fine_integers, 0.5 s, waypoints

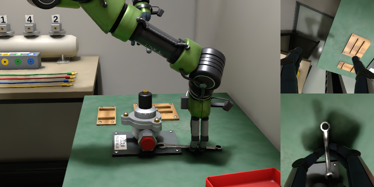R 569 -139 17, -2 0 -100, -4 -100 0, 9, tips 0 -14 145, 12 13 146, -12 12 147. L 457 324 192, 0 0 -100, 26 -97 0, 126, tips 0 75 145, 12 -73 147, -12 -74 147. Base. Camera 366 -1021 457, 6 95 -32, 100 -6 0
56878,-13908,1652,-31393,649,271,884,0,-1363,14492,1152,1251,14616,-1151,1211,14658,45714,32356,19203,-31119,-4101,-19,12610,0,7526,14545,1151,-7345,14690,-1152,-7360,14695,0,0,0

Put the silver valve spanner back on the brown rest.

57135,-13891,2260,-31390,647,304,0,0,-132,13961,1151,223,14259,-1151,139,14253,45724,32354,19213,-31126,-4101,-18,12610,0,7534,14540,1151,-7378,14677,-1151,-7343,14719,-2,-4,0
